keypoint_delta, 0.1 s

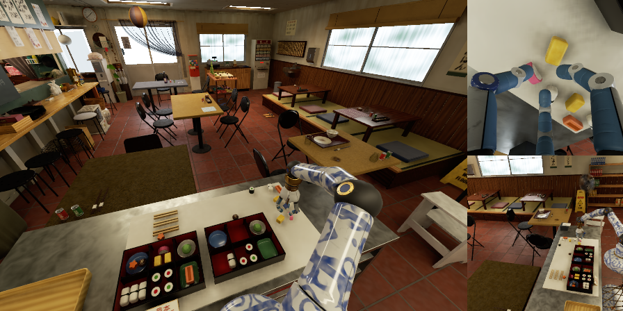R 264 712 592, 1 100 -1, -54 2 84, 35, tips 0 -26 147, 22 12 147, -22 12 147. Base. Camera 1598, 0 55 84, 100 0 0

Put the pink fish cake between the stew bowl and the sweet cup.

R526510510498502499498499510t500500500i500500500m500500500 B500500500
